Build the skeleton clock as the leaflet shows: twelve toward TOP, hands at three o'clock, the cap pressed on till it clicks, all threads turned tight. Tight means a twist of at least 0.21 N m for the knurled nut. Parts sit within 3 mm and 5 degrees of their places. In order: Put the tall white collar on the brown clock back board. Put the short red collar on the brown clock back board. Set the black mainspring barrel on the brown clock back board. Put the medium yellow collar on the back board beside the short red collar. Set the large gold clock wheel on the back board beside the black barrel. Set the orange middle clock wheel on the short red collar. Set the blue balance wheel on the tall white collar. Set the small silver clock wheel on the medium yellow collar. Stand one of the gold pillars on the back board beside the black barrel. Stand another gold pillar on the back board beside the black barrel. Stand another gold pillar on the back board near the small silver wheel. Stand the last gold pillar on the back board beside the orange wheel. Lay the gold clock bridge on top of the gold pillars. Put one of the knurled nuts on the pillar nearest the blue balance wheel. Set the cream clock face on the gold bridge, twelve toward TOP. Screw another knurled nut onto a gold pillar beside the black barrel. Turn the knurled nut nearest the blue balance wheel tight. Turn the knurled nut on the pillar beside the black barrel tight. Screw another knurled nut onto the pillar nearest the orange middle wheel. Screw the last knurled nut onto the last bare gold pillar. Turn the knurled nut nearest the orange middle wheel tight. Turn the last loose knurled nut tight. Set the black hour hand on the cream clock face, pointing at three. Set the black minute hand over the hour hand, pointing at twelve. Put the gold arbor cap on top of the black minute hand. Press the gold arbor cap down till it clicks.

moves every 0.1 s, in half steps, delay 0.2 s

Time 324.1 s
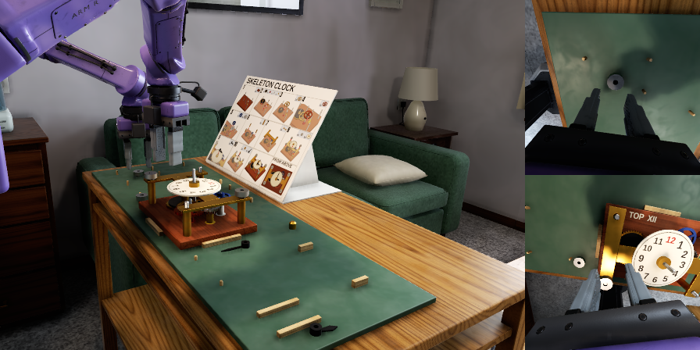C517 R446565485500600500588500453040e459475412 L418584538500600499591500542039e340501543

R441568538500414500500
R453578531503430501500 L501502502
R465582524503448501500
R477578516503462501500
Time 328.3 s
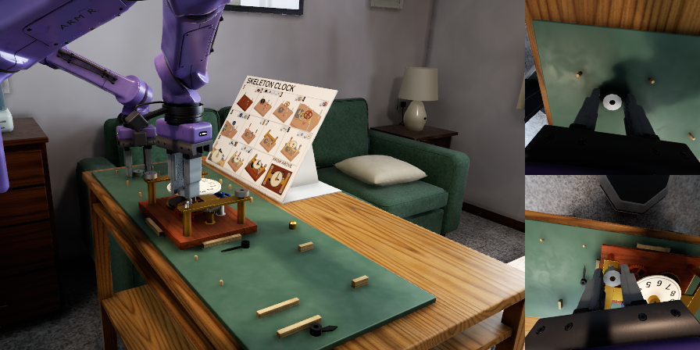C517 R466567439500600499421500561027e478476365 L418590541500600500589500545039e341503543

hold
hold
R499504498
R499506498500502500500
R501510497
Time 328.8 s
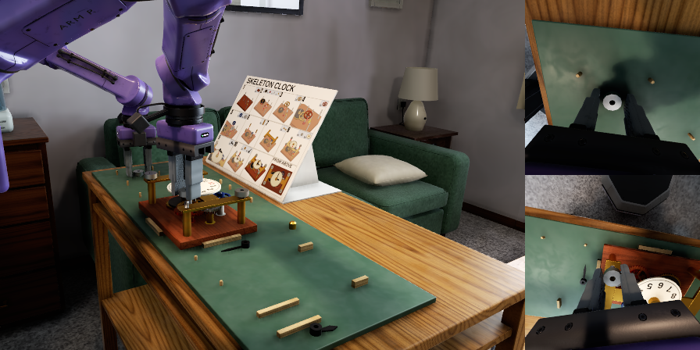C517 R466567439500600500420500560027e478476365 L417590541500600500589500545039e341503543

R501510497
R501512497
R499510498
R500510500
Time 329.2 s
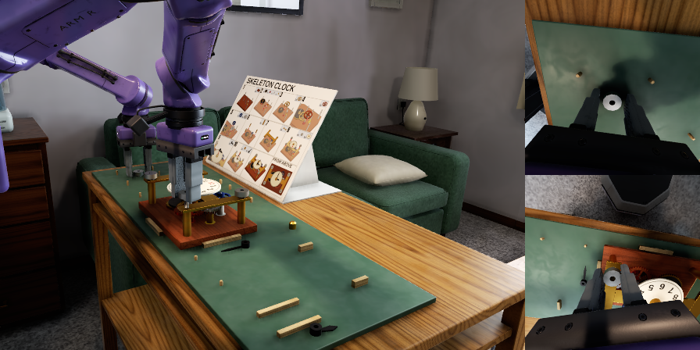C517 R467568439500600500421500561027e478476365 L417590541500600500589500545039e341503543

R500510500
R500510500
R500510500
R500510500
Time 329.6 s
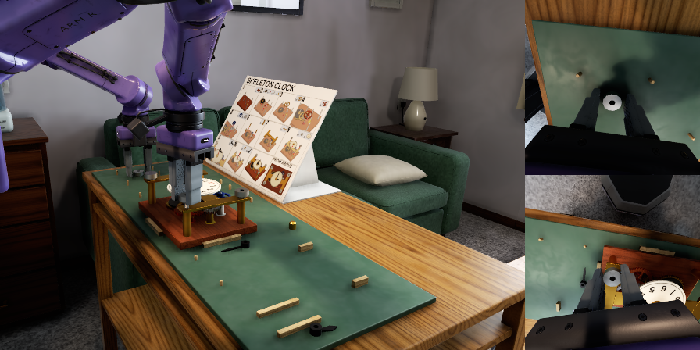C517 R466570439500600500421500561027e479477365 L417590541500600500589500545039e341503543

R500510500
hold
hold
hold
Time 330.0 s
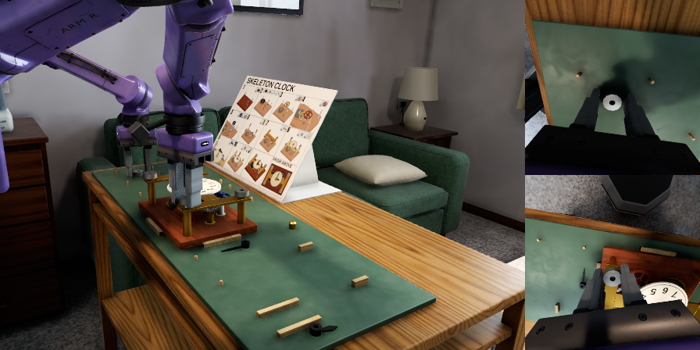C517 R466571439500600500421500561027e479478366 L417590541500600500589500545039e341503543

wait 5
L500502500500500500460
hold
hold
hold
R500502500500504500500
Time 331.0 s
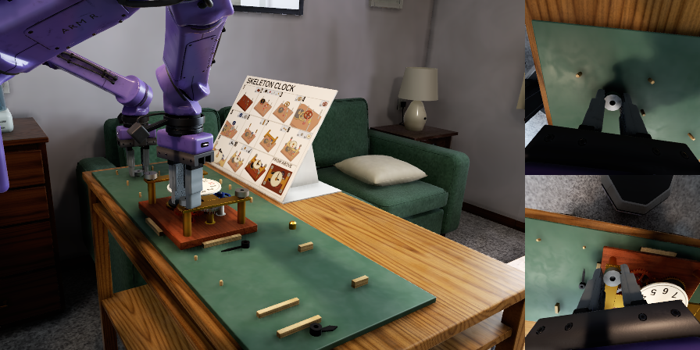C517 R466571439500600500421500561027e479478366 L417590541500600500589500545026e341503543

R500502500500536500500 L507490493500490500500
R500502500500578500500 L516476483500478500500
R500502500500612500500 L534464467500454500500
R500502500500630500500 L550462451500430500500
R499502498500634500500 L565462437500408500500
